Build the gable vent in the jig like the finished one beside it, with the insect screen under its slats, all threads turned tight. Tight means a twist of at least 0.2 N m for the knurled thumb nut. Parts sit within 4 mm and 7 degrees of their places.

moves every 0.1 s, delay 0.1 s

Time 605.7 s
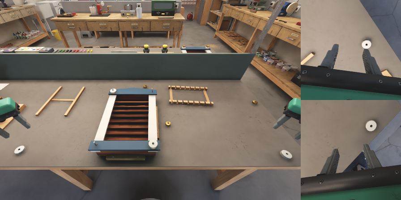C543 R630604313499600500569501428053e662562227 L372603314500600500424501435054e338562229 E500544

R532515484500519499500 L471515487e504511477
L489506494e502504493
R501500500 L499500499500500501500
hold
R500503499 L500502500
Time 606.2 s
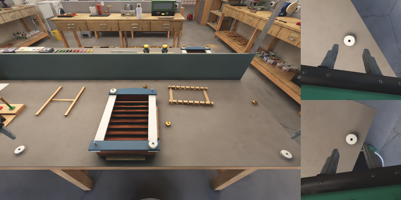C543 R644611306500600500546500411053e661567216 L359611308500600500429500429054e340568218 E500544

R499521497 L498521502
R498542497 L496541505
R498549497e499501498 L497547504
R499542498 L498541502e499497504
R500527499 L499527500e500502503
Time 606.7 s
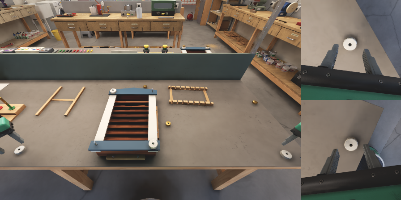C543 R643625305500600500546500411053e660567215 L358625310500600500429500429054e339566219 E500544

R500515499 L500514499e500502503
L500504500
L500501499
R500500499
hold
hold
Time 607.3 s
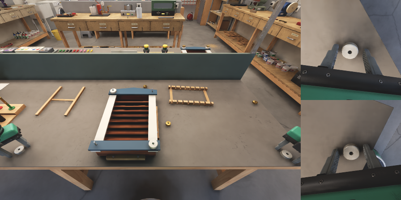C543 R643633305500600500546500411053e660567215 L357632310500600500429500429054e339566220 E500544

hold
L501499500
L502499500
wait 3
R500500499500500500460 L500499499500500500460
R500500499500500500460 L500499499500500500460
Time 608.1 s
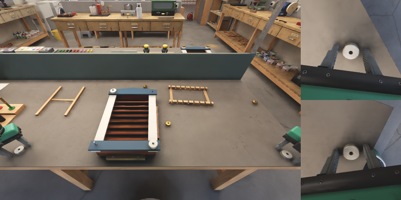C543 R643633305500600500546500411053e660567215 L358632310500600500429500429054e339565220 E500544

R500500499500500500460 L500499499500500500460
R500500499500500500490 L500500499500500500490
R500500499500500500490 L500500499500500500490
R500500499500500500490 L500500499500500500490
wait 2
R500490499 L500490499
R500473499 L500474499
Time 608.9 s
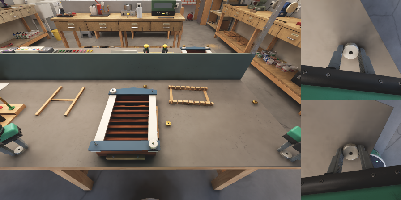C543 R643632305500600500546500411034e660567215 L358632310500600500429500429034e339565220 E500544

R494459503500498500500 L506461499500502500500
R484457509500496500500 L516456498500507500500
R469465518500491500500 L529462497500515500500e499501507
R455479527500486500500 L543475496500523500500
R447489533500483500500 L553485495499529500500
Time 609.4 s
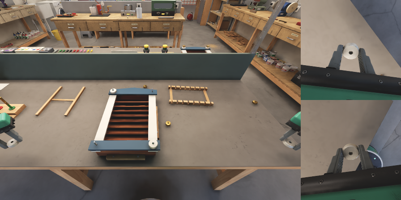C543 R634615311500600500554500416034e661565220 L366613310500600501420500441034e339566221 E500544

R443493535500482500500 L558489493499531500500
R443493535500482500500 L559489493500531500500
R442493535500482501500e491472567 L559489492500531499500
R442493534500482501500 L559488493500531499500
R443492535501482500500 L559488493500532499500
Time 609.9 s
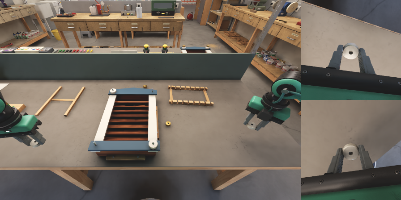C544 R602611331501600499580499440034e660549259 L399607307499600500400499498034e338557238 E500544

R442493535501482500500 L559489493500532499500e507472553
R442493535501482501500 L559489493499531499500
R442492534500482501500e465482561 L560488494500531499500
R443492534500482501500e460483558 L560489495500532499500
R443492535501482500500e456485555 L555493496499528499500
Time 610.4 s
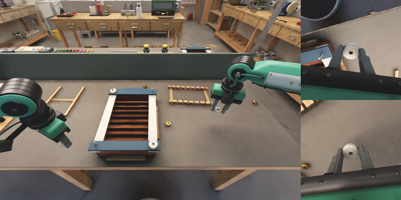C544 R575608347500600499594499466034e647540286 L427602304499600500412499547034e342544262 E500544

R442492535501482500500e454490551 L547500498499523499500
R442492534501482500500e452494547 L533505500500515499500
R442492534500482501500e450497543 L518506502
R442492534501482501500e446498540 L507504502
R443493534501482500500e444500536 L502502501
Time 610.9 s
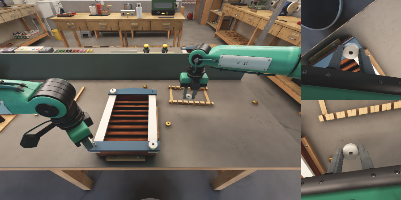C544 R544604365500600499600500498034e623535311 L445603304499600500429500571034e355534286 E500544

R443493534501482500500e441502533
R444492534501482500500
R444492534501483500500
R444492534501483500500
R451496530501484500500
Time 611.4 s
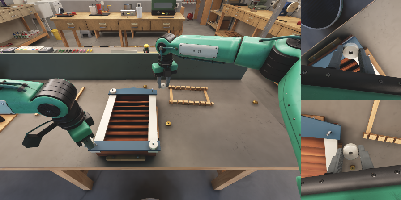C544 R514601383500600499595500530034e592536328 L445603304500600500429500571034e356534286 E500544

R463503521501486500500
R479507510501491500500
R494506501
R503503497
hold
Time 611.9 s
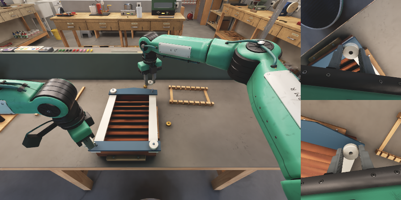C544 R500603390500600500589500546034e573540332 L446603304500600500429500571034e356534286 E500544

hold
hold
hold
hold
R503499499
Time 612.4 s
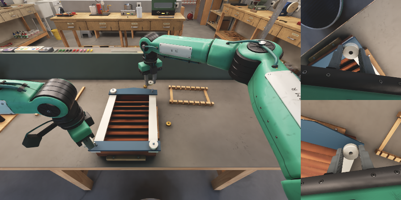C544 R501603390500600500589500546034e573540332 L445603304500600500429500571034e356534286 E500544

R504499498 L502499498
hold
hold
hold
R504505493 L505505506
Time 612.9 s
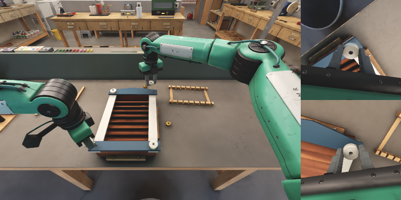C544 R501603390500600500589500546034e574540332 L446603304500600500429500571034e356534287 E500544

R507510488 L508510511
R507510490 L507509509
R504506496 L504505502
R501504498 L501504499
R500504498 L500505498
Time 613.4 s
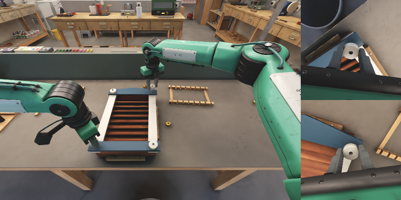C544 R503607387500600500589500546034e577541332 L448607307500600500429500571034e358535291 E500544

R501505499 L500506499
R501506499 L501505499
L501503499
hold
hold
